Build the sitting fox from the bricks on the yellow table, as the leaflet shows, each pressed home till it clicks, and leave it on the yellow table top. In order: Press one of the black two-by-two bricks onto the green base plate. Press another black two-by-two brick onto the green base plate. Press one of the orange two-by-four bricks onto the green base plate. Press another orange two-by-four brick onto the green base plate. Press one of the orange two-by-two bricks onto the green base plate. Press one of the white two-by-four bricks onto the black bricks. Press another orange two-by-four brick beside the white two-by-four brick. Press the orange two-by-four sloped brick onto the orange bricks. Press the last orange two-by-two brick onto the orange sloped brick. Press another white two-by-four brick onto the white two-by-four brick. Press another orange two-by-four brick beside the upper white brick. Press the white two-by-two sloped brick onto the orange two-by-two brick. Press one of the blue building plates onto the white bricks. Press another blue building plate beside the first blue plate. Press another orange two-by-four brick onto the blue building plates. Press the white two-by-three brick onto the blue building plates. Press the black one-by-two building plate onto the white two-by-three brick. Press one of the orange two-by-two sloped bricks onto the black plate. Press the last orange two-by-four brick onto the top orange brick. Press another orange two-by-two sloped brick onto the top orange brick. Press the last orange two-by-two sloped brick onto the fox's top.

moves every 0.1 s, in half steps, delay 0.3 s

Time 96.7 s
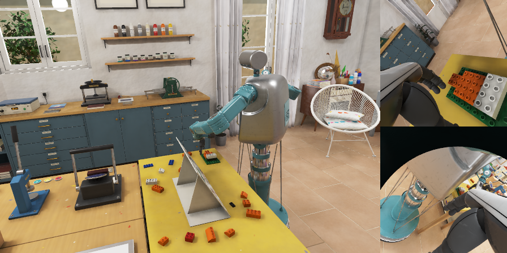C519 R650618740500600500451500413096t515488623i521606624m504606625e707603725 L511674624500600499471499404076t515499624i521408625m504408625e533603544

L426512539498562502500
L439510532498550502500
L460508519498534502500
L480506507498516502500
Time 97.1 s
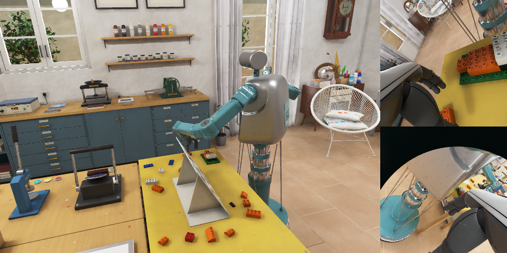C519 R650618740500600500451500413096t515488623i521606624m504606625e707603725 L494676634500600501430501429076t515499624i521408625m504408625e521615569

hold
hold
hold
hold
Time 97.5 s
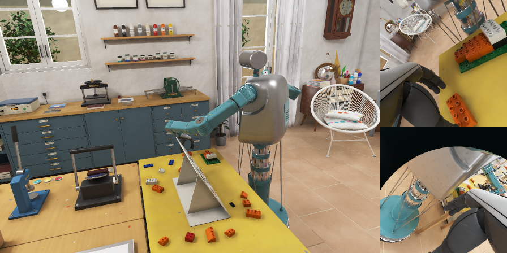C519 R650618740500600500451500413096t515488623i521606624m504606625e707603725 L489677636500600500419500441076t515499624i521408625m504408625e518615580

L500500500
L500508500
L500522500
L500534498
L500534498
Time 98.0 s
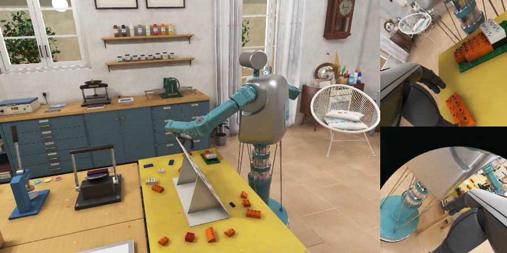C519 R650618740500600500451500413096t515488623i521606624m504606625e707603725 L489678636500600500420500440076t515499624i521408625m504408625e518615579

L500526500t500494500i500505500m500505500
L500514502
Lt500494500i500505500m500505500
Lt500495500i500505500m500505500
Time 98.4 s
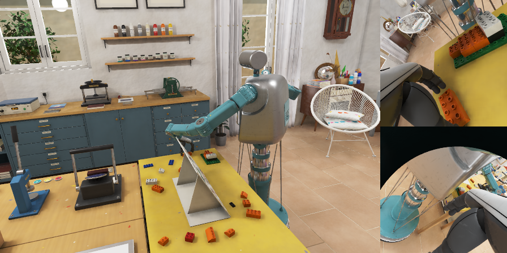C519 R650618740500600500451500413096t515488623i521606624m504606625e707603725 L489684636500600500420500440074t515498624i521409625m504409625e519617582

Lt500495500i500505500m500505500
Lt500495500i500505500m500505500
Lt500498500i500501500m501500500
Lt500492500i500504500m500501500
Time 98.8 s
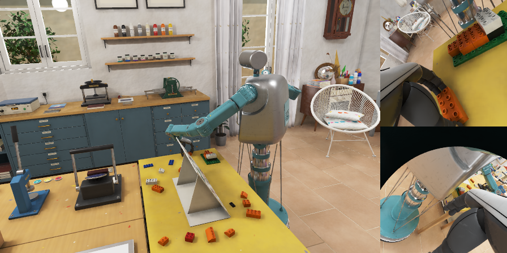C519 R650618740500600500451500413096t515488623i521606624m504606625e707603725 L489685636500600500420500440061t515492624i521415625m504415625e519617582

Lt500486500i500508500m500503500
Lt501484499i500509500m500505500
L502488498500502500500i500510499m500506499
L509466496500504500500
L531452487500508500500e500480453
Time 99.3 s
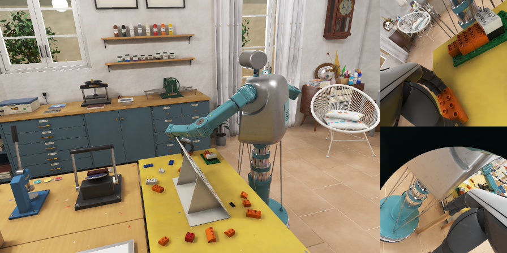C519 R650618740500600500451500413096t515488623i521606624m504606625e707603725 L489685636500600500420500440059t515490625i521416626m504415625e519617582

L567458476500518500500
L596468467500526500500
L608474463500530498500
L611476461500530498500
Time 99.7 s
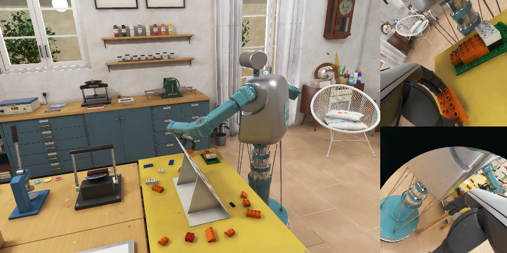C519 R650618740500600500451500413096t515488623i521606624m504606625e707603725 L496677634499600500416499446059t515490625i521417625m504416625e519614573

L609478461500530498500
L596484467500528498500
L572496475500520498500
L545506486500512498500
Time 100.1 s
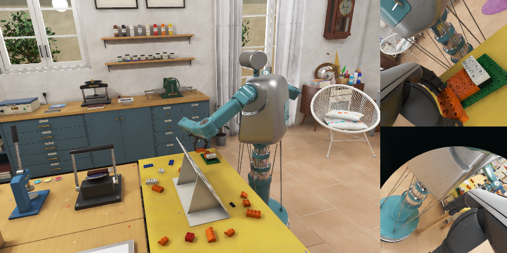C519 R650618740500600500451500413096t515488623i521606624m504606625e707603725 L521671625499600500405499468059t515490625i521417625m504416625e525611559

L520506493
hold
hold
L500506500
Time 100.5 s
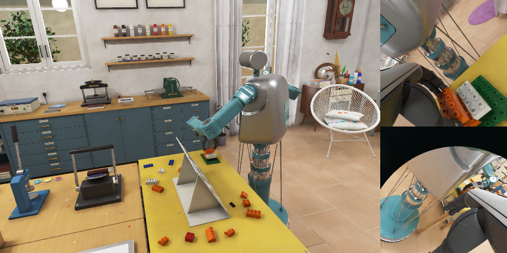C519 R650618740500600500451500413096t515488623i521606624m504606625e707603725 L529672622499600500403499475059t515490625i521417625m504416625e527610555

L498512498498502498500
L498518498
L500520500500500500500
L500518498
L498516498
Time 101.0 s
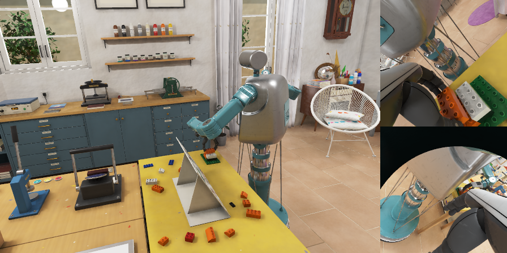C519 R650618740500600500451500413096t515488623i521606624m504606625e707603725 L529673622500600500403500476059t515490625i521417625m504416625e527611556

L498512498
L500508500
L502506500
L502506500
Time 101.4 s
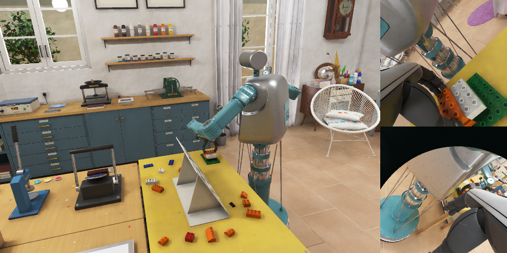C519 R650618740500600500451500413096t515488623i521606624m504606625e707603725 L529677622500600500403500476059t515490625i521417625m504416625e528613556

hold
hold
L500508500t501476497i500514499m500507500
L500512500t502470495i500518498m500509499
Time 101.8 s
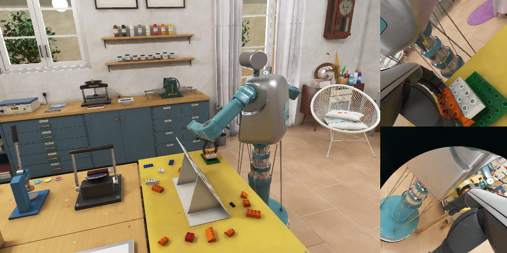C519 R650618740500600500451500413096t515488623i521606624m504606625e707603725 L529678622500600500403500476059t516490625i521417625m504417625e528613556

L500516500t502469495i500519498
L500522500t502469494i499520497m500511498
L502530498
L502532498
L500530498
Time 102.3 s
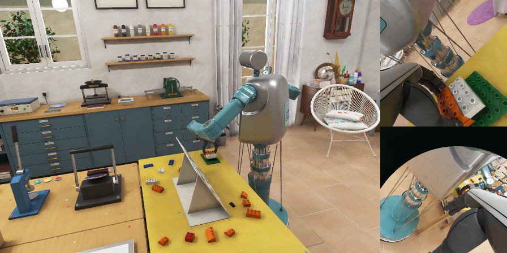C519 R650618740499600500451500413096t515488623i521606624m504606625e707603725 L529678622500600500403500476058t516490624i521417625m504417625e528613556

hold
hold
L500512498e496498501
L500502498t501476497i500514499m500507500
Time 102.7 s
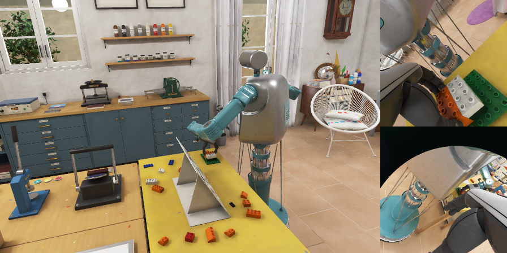C519 R650618740499600500451500413096t515488623i521606624m504606625e707603725 L529680622500600500403500476057t516490624i521418625m504418624e528614556

L500500500t500492500i500505500m500503500
Lt500501500i500499500m500500499
Lt500501500i500499500m500499500
Lt500501500i500498500m500498500
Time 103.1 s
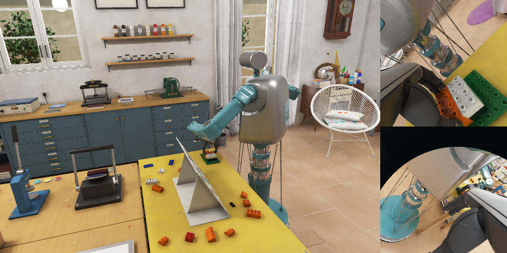C519 R650618740500600500451500413096t515488623i521606624m504606625e707603726 L529679622500600500403500476058t516491624i521417625m504417625e527613556

Lt500502500i500498500m500498500
Lt500505500i500495500m500495500
Lm500495500
Lt500502500m500497500
hold
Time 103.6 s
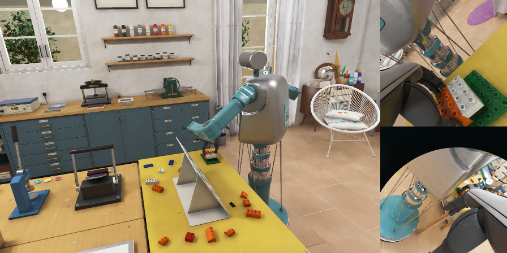C519 R650618740500600500451500413096t515488623i521606624m504606625e707603726 L529680622500600500403500476066t516495624i521414625m504414625e527613556

L500496498t500501500i500498500m500498500
L499470496t500502500i500497500m500497500
L498438489
L495410471
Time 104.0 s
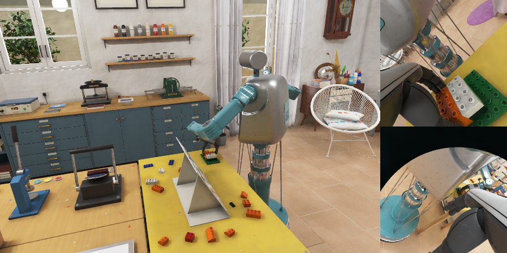C519 R650618740500600500451500413096t515488623i521606624m504606625e707603726 L529680622500600500403500476071t516497624i521411625m504411625e528613556

L495396450
L493388438
L494390434
L494408444
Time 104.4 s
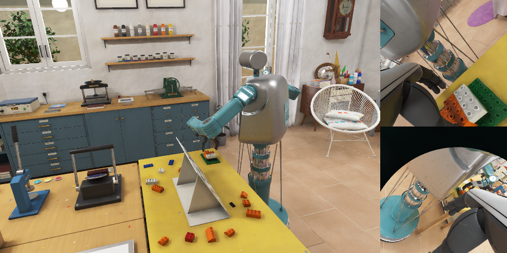C519 R650618740500600500451500413096t515488623i521606624m504606625e707603726 L528665617499600500403499476076t516499624i521408625m504408625e528603549

L495430458
L498462477
L499486492
hold
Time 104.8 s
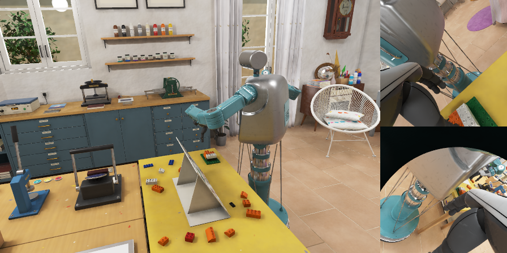C519 R650618740499600500451500413096t515488623i521606624m504606625e707603726 L527644605499600500403499476076t516499624i521408625m504408625e532588539

hold
hold
B499503500
B494510500
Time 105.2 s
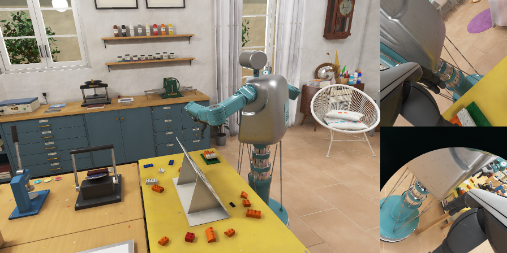C519 R650618740500600500451500413096t515488623i521606624m504606625e707603726 L527641603500600500403500476076t516499624i521408625m504408625e532587538

B488521500
B482532500
B477542500
B474548500
B471553499
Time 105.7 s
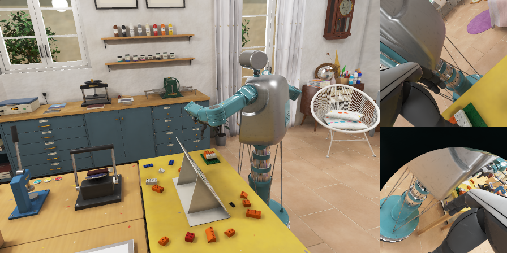C519 R650618734499600500451500413096t515488623i521606624m504606625e706603716 L527641597500600500403500476076t516499624i521408625m504408625e532587529

B470555499
B470555500
B471552500
B474547499
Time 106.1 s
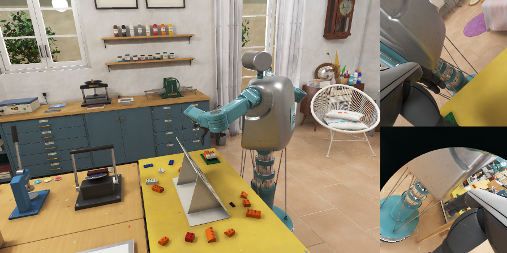C519 R650618709500600500451500413096t515488623i521606624m504606625e706603690 L527641572500600500403500476076t516499624i521408625m504408625e532587503

L500500502 B478540499
B483531500
B488521500
B494510500
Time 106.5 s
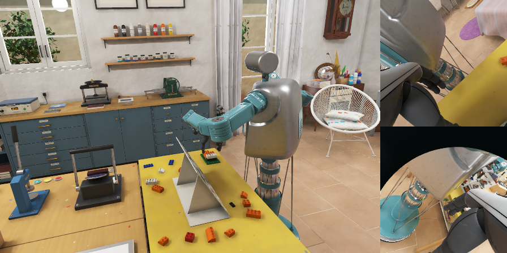C519 R650618683500600500451500413096t515488623i521606624m504606625e706603666 L526641546500600500403500476076t516499624i521408625m504408625e531587479

hold
hold
hold
hold
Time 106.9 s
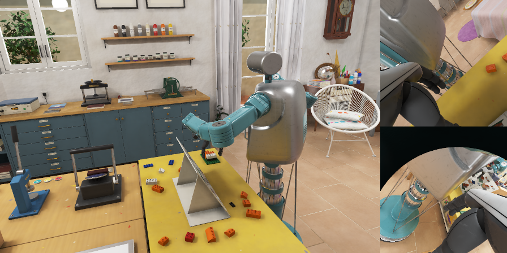C519 R649618674500600500451500413096t515488623i521606624m504606625e706603659 L526641537500600500403500476076t516499624i521408625m504408625e531587473

hold
hold
L525506472500482500500
L554512439500462500500
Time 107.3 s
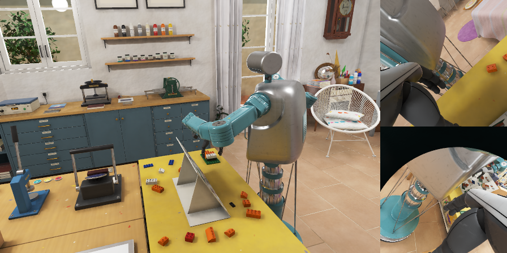C519 R649618674500600500451500413096t515488623i521606624m504606625e706603660 L526641538500600500403500476076t516499624i521408625m504408625e531587473

L577516412500446500500e606342442
L585518404500436500500e623342463
L584520397502432500500e629362485
L582522393502432500500e624394498
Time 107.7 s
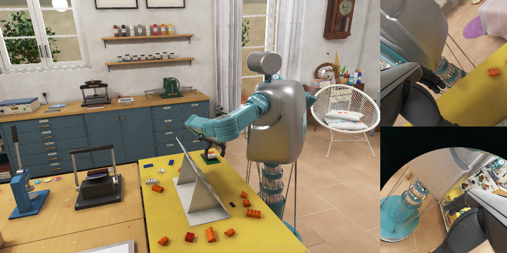C519 R649618674500600500451500413096t515488623i521606624m504606625e706603659 L533643530500600500409500460076t516499624i521408625m504408625e544567464

L577524390500432500500e619432503
L573526387500432498500
L566530384500432498500
L560534383500434498500
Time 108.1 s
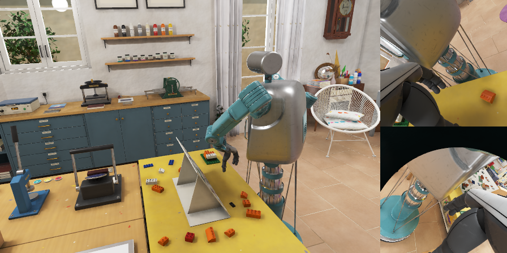C519 R649618674499600500451500413096t515488623i521606624m504606625e706603659 L551648508499600500438500421076t516499624i521408625m504408625e570544462

L548538379498434498500
L531542375498436498500
L500546378498444500500
L468548384498452500500e518582479
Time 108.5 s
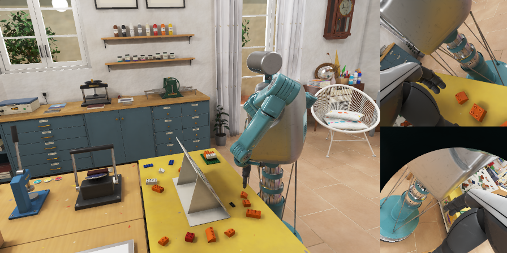C519 R649618674499600500451500413096t515488623i521606624m504606625e706603659 L564654483499600501483501401076t516499624i521408625m504408625e592546462

L435548401498466500500e498598475
L407548420498480500500e476610475
L384544443498496498500e451612481
L373538459496506497500e429608489
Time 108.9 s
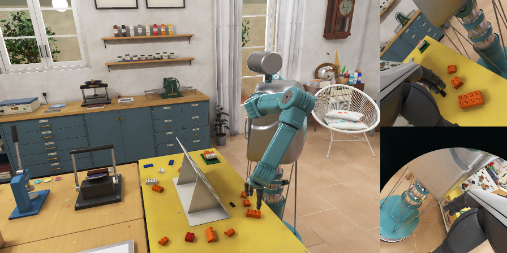C519 R649618674499600500451500413096t515488623i521606624m504606625e706603659 L562664459499600501523501403076t516499624i521408625m504408625e598563458

Re498504502 L367534474496514499500e407604499
L369530484498518500500e386592510
L386520492498518500500e387568518
L411512496496514501500e411548520
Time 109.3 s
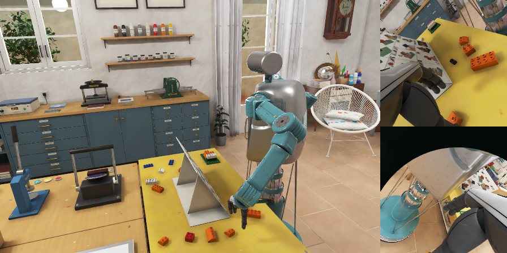C519 R649618674500600500451500413096t515488623i521606624m504606625e706604660 L539673447500600501525501403076t516499624i521408625m504408625e584587455

L450504497496508501500
L482500499
hold
hold
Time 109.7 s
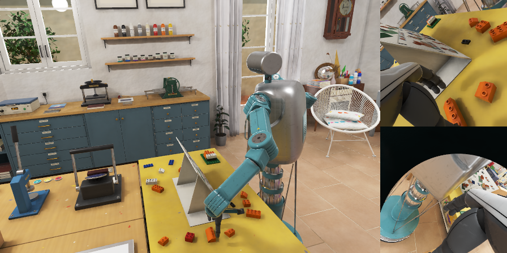C519 R649618674500600500451500413096t515488623i521606624m504606625e706604660 L518677446500600501514501401076t516499624i521408625m504408625e565598459

hold
hold
hold
hold
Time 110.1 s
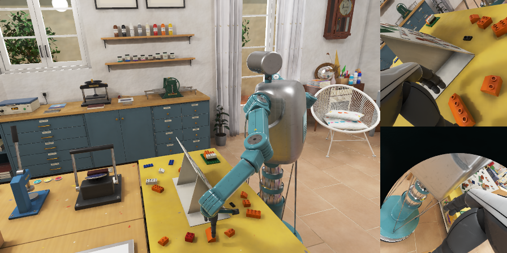C519 R649618674500600500451500413096t515488623i521606624m504606625e706604660 L517677446500600500513500401076t516499624i521408625m504408625e565598459

hold
L500518500
L502536500e489538514
L500542500e488550520
L500536500t499496500i500504500m500503500e488546522
L500522500t499494500i500507500m500505500e491528515
Lt500494500m500505500
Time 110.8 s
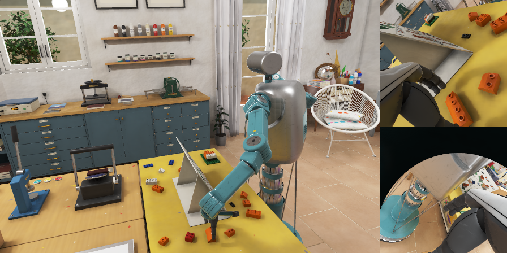C519 R649618674500600500451500413096t515488623i521606624m504606625e706604659 L517682446500600500513500401076t516499624i521408625m504408625e564604461

Lt500494500i500507500m500505500
Lt500495500i500506500m500505500
Lt500499500i500501500m500505500
L502496500m500505500
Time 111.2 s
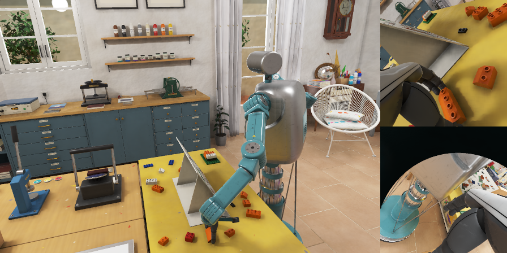C519 R649618674500600500451500413096t515488623i521606624m504606625e706604660 L517686446500600500513500401064t515493624i521415625m504413625e562608463

L512474502500502500500t500497500i500502500m500500501e533492488
L528452505t500490500i500506500m500501500e563482479
L569456510500506500500t501484500i500509500m501503500e600476477
L606472521500508500500t501484499i500510500m501504499
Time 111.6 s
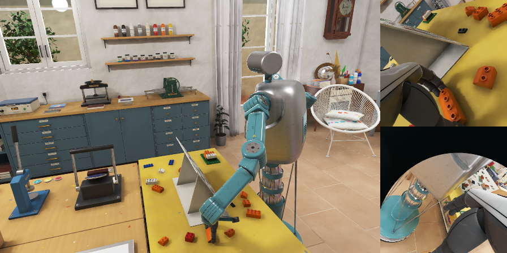C519 R649618674500600500451500413096t515488623i521606624m504606625e706604659 L518685446500600500513500401061t515493624i521416625m504417625e565607462

L618484544500510500500t501484499i500511499m500505499
L601488569500510500500m500506499e614460500
L563492599502512500500e570438494
L527496621502512498500e525424486
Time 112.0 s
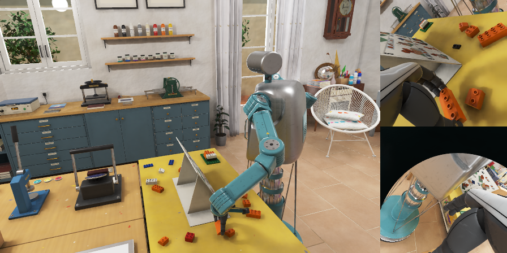C519 R649618674500600500451500413096t515488623i521606624m504606625e706604660 L534677449500600499509499400059t515490625i521417625m504416625e590602459

Re500500500 L506498633502512498500e485422481
L499500638504512499500e464442483
L497500638504516499500
L494498635502520500500
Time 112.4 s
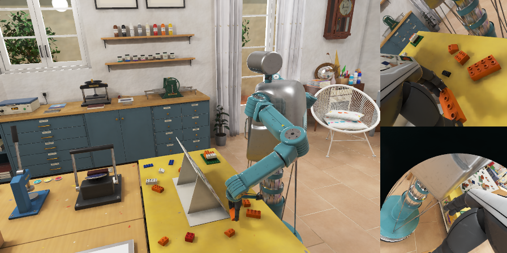C519 R649618674500600500451500413096t515488623i521606624m504606625e706604659 L545675470500600498500498400059t515491625i521417625m504417625e598587457

L492498635502524500500
L490498634502524500500
L488498632502524500500e363490506
L488498632502526500500e329476524
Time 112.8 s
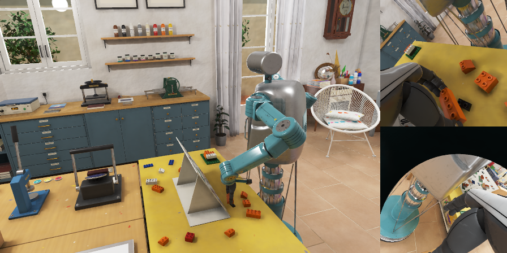C519 R649618674500600500451500413096t515488623i521606624m504606625e706604660 L544675498500600499488499401059t515491625i521417625m504417625e586582455

L488498634502528500500e315488548
L490498636502530500500
L488498636502530500500
L484496635502532500500e368536602
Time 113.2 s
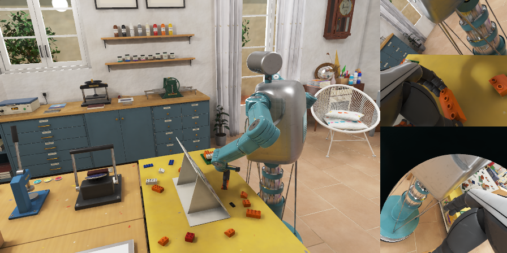C519 R649618674500600500451500413096t515488623i521606624m504606625e706604660 L541674526500600499470499405059t515491625i521417625m504417625e553580460

L480494633500534500500
L482494631500534500500
L478492632502536500500
L480494633502538500500
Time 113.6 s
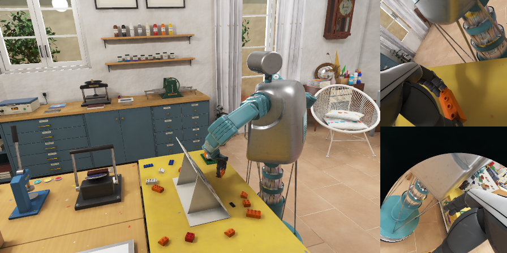C519 R649618674500600500451500413096t515488623i521606624m504606625e706604660 L538674554500600500449500414059t515491625i521417625m504417625e524586480

L480494633500538500500
L480494631500540500500e465518648
L480492631502540500500e481516649
L480492633502540500500e499522652
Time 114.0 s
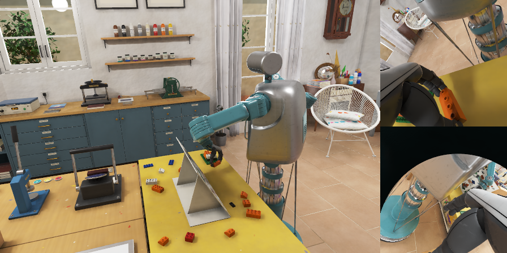C519 R649618674500600500451500413096t515488623i521606624m504606625e706604660 L534673582500600499428500431059t515491625i521417625m504417625e509591510

L482494633502540500500e517524655
L483496627502540500500e533520654
L486504601502532502500
L490512569500522502500
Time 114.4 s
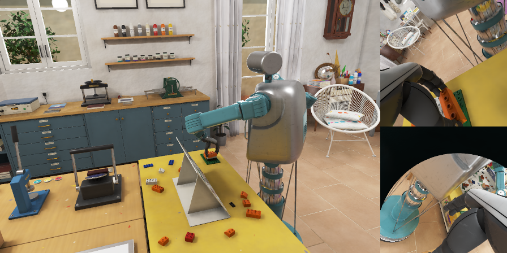C519 R649618674500600500451500413096t515488623i521606624m504606625e706604660 L530671610501600499411500455059t515491625i521417625m504417625e508596542

L492512535
L496506511502502502500
L498502500502500502500
hold
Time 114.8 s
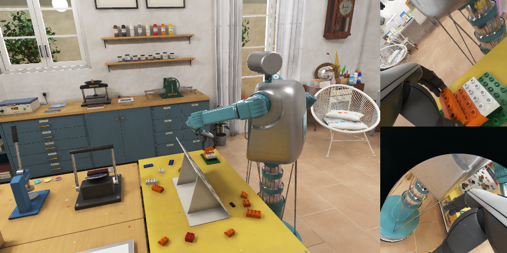C519 R649618674500600500451500413096t515488623i521606624m504606625e706604660 L527673629501600499403501475059t515491625i521417625m504417625e516599563

hold
L498504500504498503500
L498508498506496501500
L498514498504498501500
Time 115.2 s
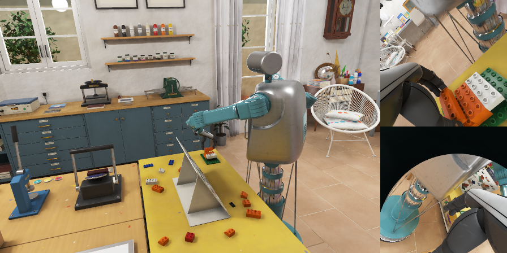C519 R649618674500600500451500413096t515488623i521606624m504606625e706604660 L527673629500600500403500475059t515491625i521417625m504417625e516599563

L500518498
L500518498
L500516498
L500512500
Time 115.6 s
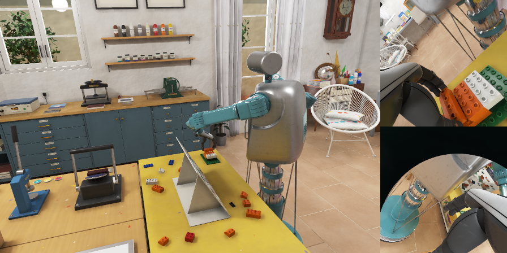C519 R649618674500600500451500413096t515488623i521606624m504606625e706604660 L527675629499600503403500474059t515491625i521417625m504417625e515601561

L500508500t502485498
L500506500
L500506500
hold
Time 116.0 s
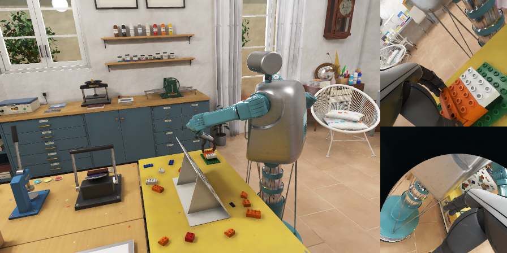C519 R649618674500600500451500413096t515488623i521606624m504606625e706604660 L527678629499600503403500474059t515491625i521417625m504417625e516603561

hold
L500500500
L498498500
L500498500
hold
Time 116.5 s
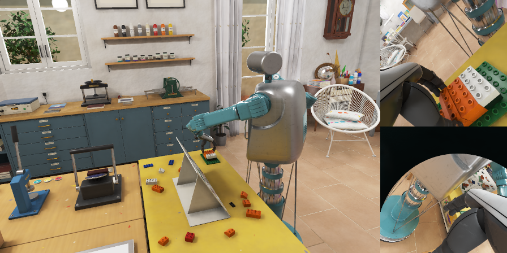C519 R649618674500600500451500413096t515488623i521606624m504606625e706604660 L527678629499600503403500474059t516491624i521418625m504417625e516603562

L502500500
L500502500
L500504500
L500506500
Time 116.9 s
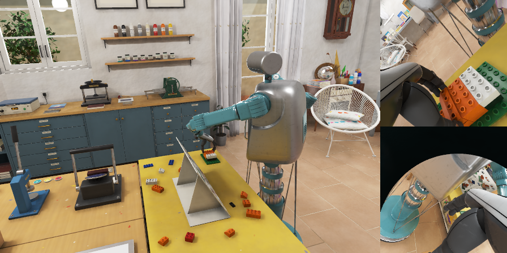C519 R649618674500600500451500413096t515488623i521606624m504606625e706604660 L527678629499600503403500474059t516491624i521418625m504417625e516603561

hold
hold
L500500500
L500498500
